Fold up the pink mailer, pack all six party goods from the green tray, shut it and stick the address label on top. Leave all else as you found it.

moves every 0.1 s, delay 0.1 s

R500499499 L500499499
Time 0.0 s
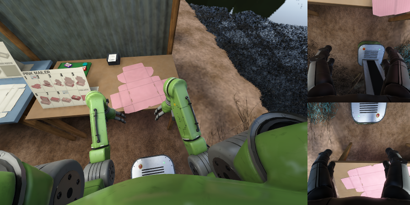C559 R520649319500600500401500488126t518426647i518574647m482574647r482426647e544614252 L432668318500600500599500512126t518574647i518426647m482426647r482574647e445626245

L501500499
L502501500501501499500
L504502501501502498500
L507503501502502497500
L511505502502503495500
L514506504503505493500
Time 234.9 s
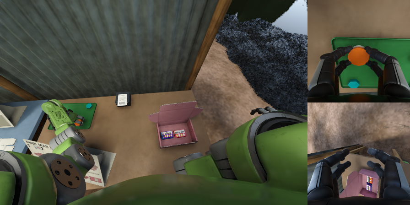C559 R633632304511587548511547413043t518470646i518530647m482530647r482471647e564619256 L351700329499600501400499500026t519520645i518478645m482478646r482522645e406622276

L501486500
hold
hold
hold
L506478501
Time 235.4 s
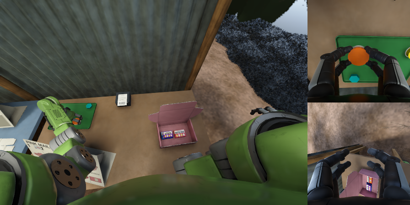C559 R633632304511587548511547413043t518470646i518530647m482530647r482471647e564619256 L352695329500600500400500500025t519520645i518478645m482478646r482522645e407621276

L515458505
L529457512
L543469518
L550476521499499500500
L551477523
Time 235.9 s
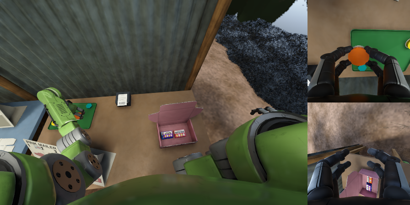C559 R633632304511587548511547413043t518470646i518530647m482530647r482471647e564619256 L365679335499600501400499500025t520520645i518479645m482478646r482521645e414622276

L551478523500499499500
L551478522i501534483m501535482r501467485
L551478522
L551478522500499499500
L551478522t498479491i501534483m501535482r501469485
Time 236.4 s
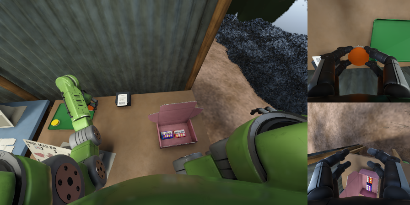C559 R633632304511587548511547413043t518470646i518530647m482530647r482471647e564619256 L391668346499600501400499498024t520519645i518479645m482478646r482519645e425621278

L550478521
L551478519i501534483m501535482r501470486
L552480515500499499500i501534483m501535482r501470486
L554482507i501534483m501535482r501470486
L555486497500499499500i501534483m501535482r501470486
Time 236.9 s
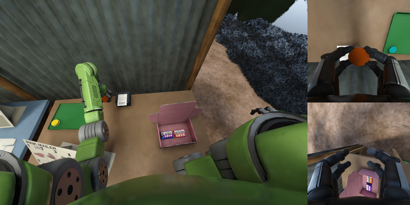C559 R633632304511587548511547413043t518470646i518530647m482530647r482471647e564619256 L418657355499600501400499496024t519519645i518479645m482478646r482519645e434617283

L554492484i501534483m501535482r501470486
L550497473i502534483m501535482r502470486
L545502464i502534483m502535482r502470486
L540506458499499499500i502534483m502536482r502470486
L536509454i502534483m502536482r502470486
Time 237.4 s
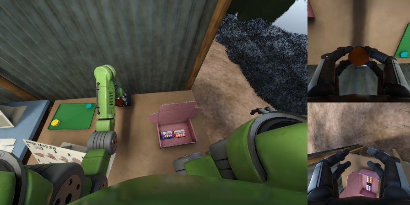C559 R633632304511587548511547413043t518470646i518530647m482530647r482471647e564619256 L444655344499600501400499496024t519519645i518479645m482478646r482519645e445619273

L534510453i502534483m502536481r502470486
L534510453i502533483m502535481r502470486
L534510453i502533483m502535481r502470486
L534510452i502534483m502536481r502470486
L534511453i502534483m502536481r502470486
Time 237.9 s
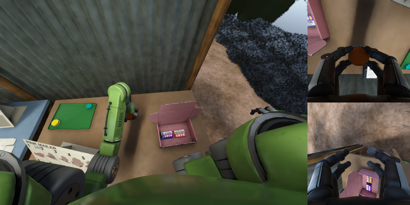C559 R633632304511587548511547413043t518470646i518530647m482530647r482471647e564619256 L462659320499600501400499495024t519519645i518479645m482478646r482519645e448625252

L538512457499499500500i502534483m502536481r502470486
L542513464i502534483m502536481r502470486
L548515477i502533483m502536481r502470486
L553516490i502533483m502536481r502470486
L555516499499499499500i502533483m502536481r502470486
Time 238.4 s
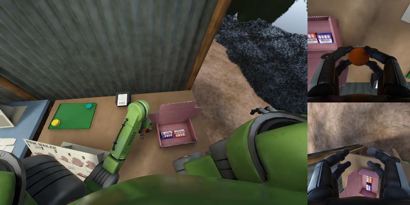C559 R633632304511587548511547413043t518470646i518530647m482530647r482471647e564619257 L484666303498600501400498494024t519519645i518479645m482478646r482519645e447631241

L556515504i502533483m502536481r502470486
L556515506i502534483m502536481r502470486
L556515506t498480491i502534483m502536481r503470486
L555515505501499498500i503534483m502536481r503470486
L555514505i503534483m503536481r503470486
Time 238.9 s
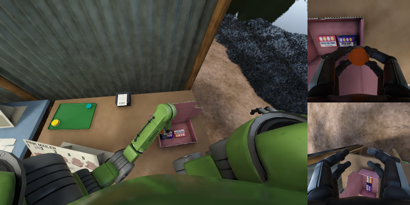C559 R633632304511587548511547413043t518470646i518530647m482530647r482471647e563619256 L513674305498600500400498493024t519519645i518479645m482478646r482520645e460636253

L556514505i503534483m503536481r503470486
L555514506500499498500i503534483m503536481r503470486
L552517506i503534483m503536481r503470486
L547521505i503534483m503536481r503470487
L531529503i503534483m503536481r503470487
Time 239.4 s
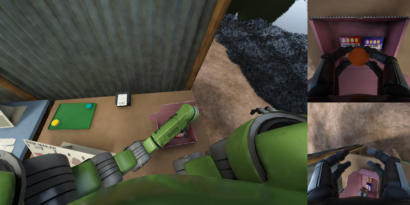C559 R633632304511587548511547413043t518470646i518530647m482530647r482471647e563619256 L541683307498600500400498491023t519519645i518479645m482478646r482520645e478634262

L514536501i503534483m503536481r503470487
L502539500i503534483m503536481r503470487
L499537500i503534483m503536481r503470487
L498530500i503534483m503536481r503470487
L499522500i503534483m503536481r503470487
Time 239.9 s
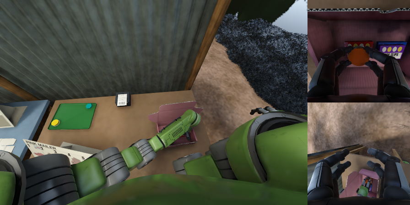C559 R633632304511587548511547413043t518470646i518530647m482530647r482471647e563619256 L547701308499600500400499491023t519519645i518479645m482478646r482520645e484632265

L499512500i503534483m503536481r503470487
L499504500i503534483m503536481r503470487
Li503533483m503536481r503470487
L498502499i503533483m503536481r503470487
Lt499485494i503526488m503528487r503476491
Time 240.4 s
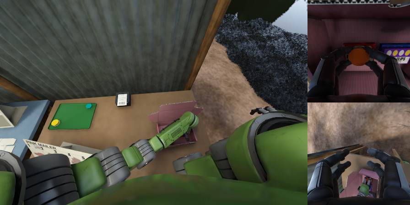C559 R633632304511587548511547413043t518470646i518530647m482530647r482471647e563619256 L548705308500600500400500491023t519519645i518480645m482478646r482520645e484632265

Lt499495498i501509497m501510497r501492498
Lt500501500i500499500m500499500r500500501
Lt500501500r500501500
Lt500501500i500497500m500498500r500501500
L498502499500500501500t499502500i500497500m500498500r500502500
Lt499506500i500493500m500494500r500506500
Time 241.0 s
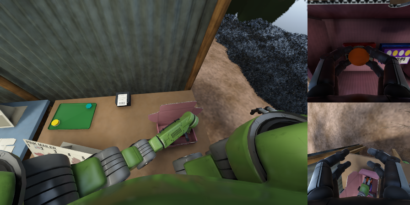C559 R633632304511587548511547413043t518470646i518530647m482530647r482471647e563619256 L548705308500600500400500491027t520522645i518478645m482477646r482522645e484632265

Lt499514501i500485501m500486501r500514501
Lt499517501i500483501m500484501r500517501
Lt499515501i500484501m500484501r500516501
Lt499505501i500487501m500488501r500512501
Lt500498500r500509500
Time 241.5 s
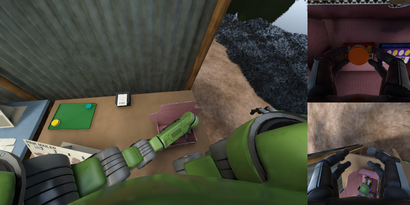C559 R633632304511587548511547413043t518470646i518530647m482530647r482471647e563619256 L548705308500600501400500491060t518539646i518463646m482463646r482537646e484632265

Lt500495500m500496501r500505501
Li500497501m500504500
Lt500497500i500502501r500499501
Lt500487498i500523497m500520497r500480498
Lt500477494i500538491m500533492r500464492
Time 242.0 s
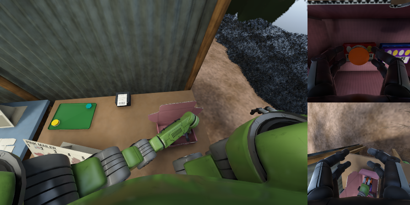C559 R633632304511587548511547413043t518470646i518530647m482530647r482471647e563619256 L548705308499600501400499491064t518537646i518456647m482459647r482542646e485632265

Lt500478493i500537489m500534490r500463489
Lt500513502i500488502m500490502r500511502
Lt500518503i500481503m500484503r500517503
Lt500520504i500478504m500481503r500520504
Lt500513502i500491501m500492501r500516502
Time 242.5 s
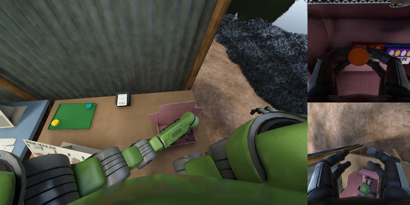C559 R633632304511587548511547413043t518470646i518530647m482530647r482471647e563619256 L548705308500600501400500491046t518531645i518469646m482469646r482529645e484632265

L498499499t500507501i500501500m500499500r500513501
L497484499m500503500r500510501
L498464499t500497500
L498452499t500493499r500495500
L493452498t500493499i500501500r500492499
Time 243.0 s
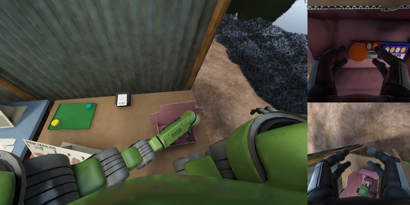C559 R633632304511587548511547413043t518470646i518530647m482530647r482471647e563619256 L547698308500600501400500491065t518544647i518463647m482463647r482546647e483632264

L476461496r500492499
L459471494501500501500
L447481492
L442486492501500501500r500499500
L441488492
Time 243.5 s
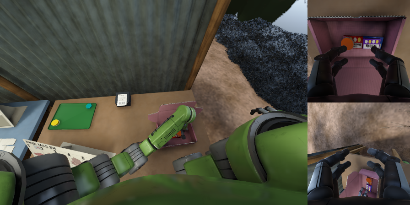C559 R633632304511587548511547413043t518470646i518530647m482530647r482471647e563619256 L533680306500600502400500491057t518537646i518463647m482463647r482537646e473637259

L441488492501499501500
L442488492
L442488492501500502500
L442488493
L441489494501500502500
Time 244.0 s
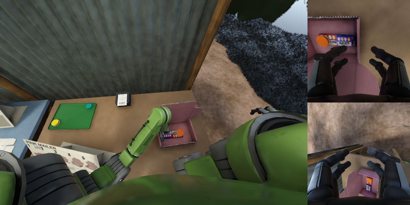C559 R633632304511587548511547413043t518470646i518530647m482530647r482471647e564619256 L503674303500600504400501490057t518537646i518463647m482463647r482537646e454640247

L441489501
L443489510502500501500
L449489523
L455490535502500502500
L460491543
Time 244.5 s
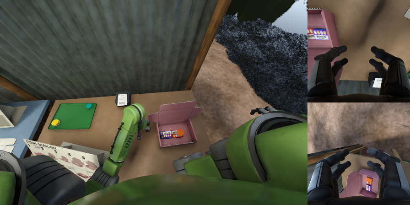C559 R633632304511587549511548413043t518470646i518530647m482530647r482471647e564619257 L475668307500600506400501491057t518537646i518463647m482463647r482537646e446637239

L463492547
L464492549502500501500
L464491548
L464491548502500501500
L464491548502500501500
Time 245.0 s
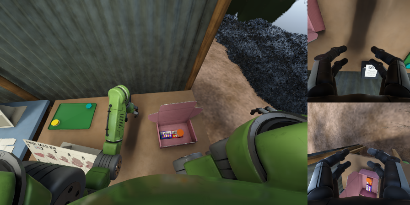C559 R633632304511587548511547413043t518470646i518530647m482530647r482471647e564619256 L456664330499600508400500491057t518537646i518463647m482463647r482537646e448633256

L465491548503500501500
L465490547
L464491547
L464491547503500500500
L464490548
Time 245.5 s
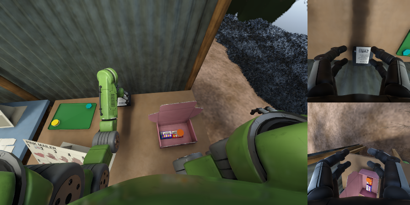C559 R633632304511587548511547413043t518470646i518530647m482530647r482471647e564619256 L439660355499600509400499491057t518537646i518463647m482463647r482537646e444627278

L467490544503500501500
L478493528
L491497510
L498498500
hold
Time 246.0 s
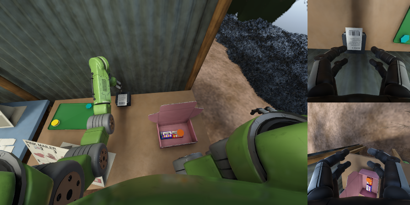C559 R633632303511587548511547413043t518470646i518530647m482530647r482471647e564619255 L427658373498599511400499491057t518537646i518463647m482463647r482537646e439619293

hold
hold
L499500500
L498500500
hold
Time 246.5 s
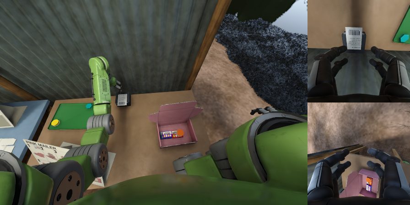C559 R633632304511587548511547413043t518470646i518530647m482530647r482471647e564619256 L427657373498599512400499491057t518537646i518463647m482463647r482537646e438619293

hold
L500499498
hold
B500503500
B500510500
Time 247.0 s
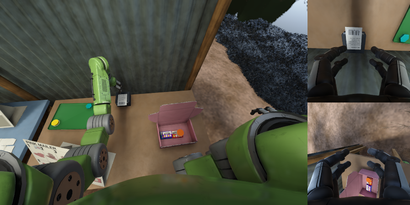C559 R633632304511587548511547413043t518470646i518530647m482530647r482471647e564619256 L427657373498599512400499491057t518537646i518463647m482463647r482537646e438620293

B500521500
B501533500
B501544501
B501553501
B501559501
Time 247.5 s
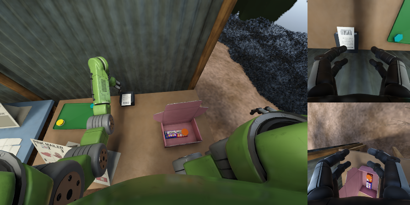C559 R631632304511587548511547413043t518470646i518530647m482530647r482471647e561619255 L425657373497599512400499491057t518537646i518463647m482463647r482537646e435620293

B501563500
B501564501
B501563501
B501561501
B501557500
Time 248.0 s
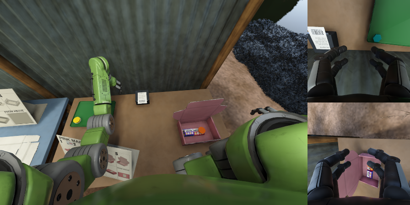C559 R633632304511587548511547413043t518470646i518530647m482530647r482471647e564619256 L427657373498599512400499491057t518537646i518463647m482463647r482537646e439620293

B501550500
B501541501
B500530501
B500519500
hold
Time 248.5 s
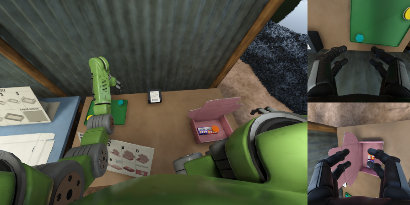C559 R634631304512587548511547413043t518470646i518530647m482530647r482471647e566619256 L428658373499599512400500491057t518537646i518463647m482463647r482537646e441620293

hold
hold
hold
hold
hold
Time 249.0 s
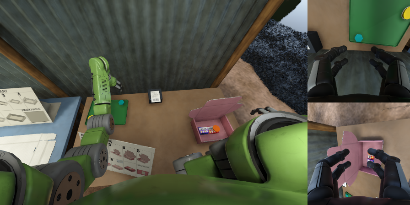C559 R633632304511587548511547413043t518470646i518530647m482530647r482471647e563619256 L426657373498599512400499491057t518537646i518463647m482463647r482537646e437619293

L496518501
L497535504
L497545506
L497545506
L497545505
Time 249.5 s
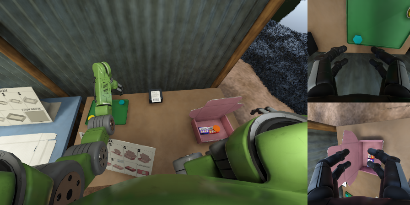C559 R633632304511587548511547413043t518470646i518530647m482530647r482471647e564619256 L426669375498599512400499491057t518537646i518463647m482463647r482537646e438622293

L497545505501500499500
L497545504
L498542503
L499526501
L500510500
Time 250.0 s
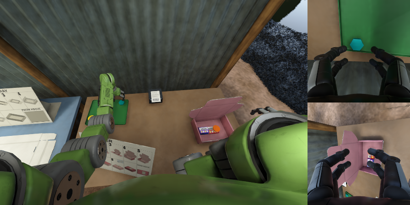C559 R633632304511587548511547413043t518470646i518530647m482530647r482471647e564619256 L425692378499599511400500491057t518537646i518463647m482463647r482537646e437623295

hold
hold
hold
hold
L502511499500503501500t500495500i500505500m500505500r500495500
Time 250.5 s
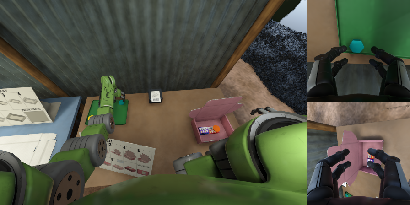C559 R633632304511587548511547413043t518470646i518530647m482530647r482471647e564619256 L424695378499599512400500491057t518537646i518463647m482463647r482537646e437623295

L505523500500505501500t500493499i500510498m500510498r500490498
L505526499500505501500t500499500i500502500m500502500r500498500
L503521499t500497500i500505500m500505500r500495500
L502518499500502500500t500500501i500498501m500498501r500501501
L500514499501501500500m500499500
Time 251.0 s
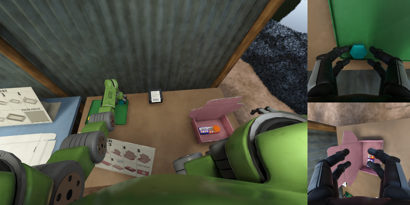C559 R633632304511587548511547413043t518470646i518530647m482530647r482471647e564619256 L426704378498599512400499496047t518532646i518469646m482469647r482531646e438621297

L500508499t500501500
Lr500501500
L499502498
hold
Lt500497500i500502501m500503500r500497500
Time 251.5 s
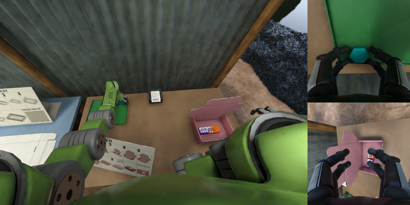C559 R633632304511587549511548413043t518470646i518530647m482530647r482471647e564619256 L427708379499599512400499497047t518532646i518469646m482468647r482531646e437620299

Lt500492500i500507501m500509500r500492500
Lt500488500i500511501m500512500r500488500
Lt500488500i500512500m500512500r500488500
Li500512500m500504500r500489500
Lt500495498i500507498m500509497r500493498
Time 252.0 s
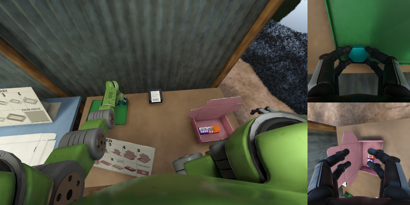C559 R633632304511587548511547413043t518470646i518530647m482530647r482471647e564619256 L427708379499599512400499497031t518522647i518475647m482476647r482523647e437619299

Lt500486494i500521492m500524490r500479491
Lt500477489i500534484m500537482r500467483
L499500498t500475488i500536482m500539480r500464481
L499487497m500538481
L499473498i500535483
